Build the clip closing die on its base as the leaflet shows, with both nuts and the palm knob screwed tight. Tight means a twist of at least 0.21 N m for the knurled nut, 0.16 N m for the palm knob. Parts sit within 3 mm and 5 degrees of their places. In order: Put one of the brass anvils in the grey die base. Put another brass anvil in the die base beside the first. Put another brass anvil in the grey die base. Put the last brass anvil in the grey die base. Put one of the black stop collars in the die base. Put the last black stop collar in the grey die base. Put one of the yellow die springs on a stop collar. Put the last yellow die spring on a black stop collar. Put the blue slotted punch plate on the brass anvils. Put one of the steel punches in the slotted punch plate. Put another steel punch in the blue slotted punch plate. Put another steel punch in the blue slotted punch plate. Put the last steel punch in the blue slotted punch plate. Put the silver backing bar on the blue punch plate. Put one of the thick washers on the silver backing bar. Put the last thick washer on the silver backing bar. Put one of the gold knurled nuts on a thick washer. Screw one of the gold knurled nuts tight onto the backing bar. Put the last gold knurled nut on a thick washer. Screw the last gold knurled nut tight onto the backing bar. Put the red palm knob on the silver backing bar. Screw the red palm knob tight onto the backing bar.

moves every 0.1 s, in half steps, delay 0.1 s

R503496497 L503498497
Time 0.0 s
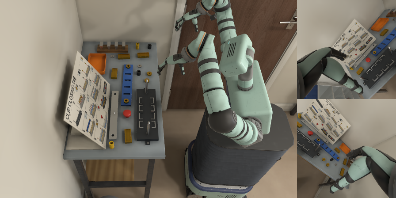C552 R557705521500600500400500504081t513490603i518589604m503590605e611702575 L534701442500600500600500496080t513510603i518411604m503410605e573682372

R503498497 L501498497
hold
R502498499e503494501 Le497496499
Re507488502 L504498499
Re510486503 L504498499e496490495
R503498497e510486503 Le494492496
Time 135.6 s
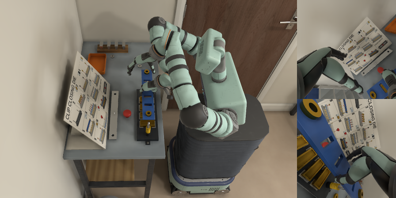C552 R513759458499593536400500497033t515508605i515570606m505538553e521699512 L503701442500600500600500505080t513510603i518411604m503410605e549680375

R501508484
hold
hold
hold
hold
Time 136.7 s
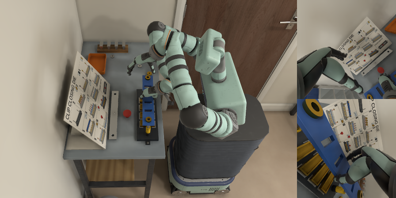C552 R513761455498593536400500497033t515508605i515570605m505538553e520700510 L503701442500600500600500505080t513510603i518411604m503410605e549680375

R502498502502498500500t501541487
R503502504506496497500
R503506504
R502510502
R502512502
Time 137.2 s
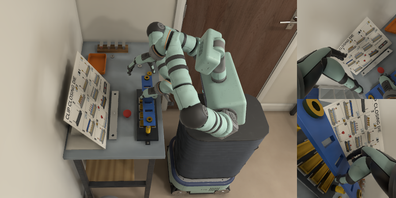C552 R513763455499593538400501495033t514509605i515570605m505538553e519701509 L503701442500600500600500505080t513510603i518411604m503410605e549680375

R502512502
R502512502
R502512500
R504512499
R504512501
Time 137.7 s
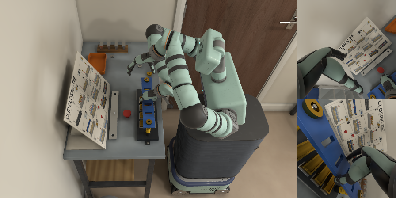C552 R512768455499593538400501495033t514509605i514570605m505538553e518704508 L503701442500600500600500505080t513510603i518411604m503410605e549680375

R502504502
hold
hold
R502502502
R502510502500498500500
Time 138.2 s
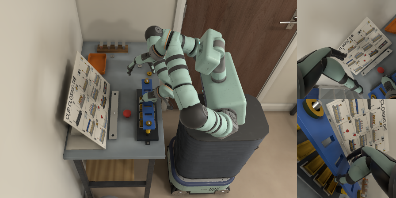C552 R513770455499593538400501495033t514508605i514570605m505538553e518705508 L503701442500600500600500505080t513510603i518411604m503410605e549680375

R502514502e490526502
R502512502
R502504502
hold
hold
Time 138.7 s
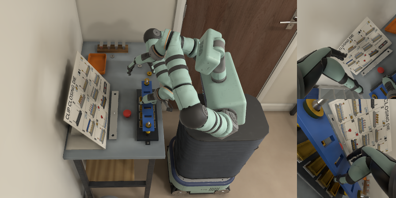C552 R512774455499593538400501494033t515508605i514570605m505538553e516709508 L503701442500600500600500505080t513510603i518411604m503410605e549680375

R502498502t500522496i500478496
Rt501500500i500499500
Rt500499500i500501500
Rt500499500i501501500
Rt500499500i501501500
